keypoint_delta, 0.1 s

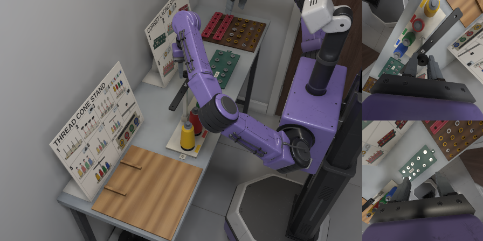R 225 820 1367, -10 99 14, 79 0 61, 64. L 15 862 998, 0 100 0, -99 0 -13, 27. Base. Camera 1131, 0 75 66, 100 0 0

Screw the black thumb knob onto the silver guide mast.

R500500500 L498520499506500501494500500
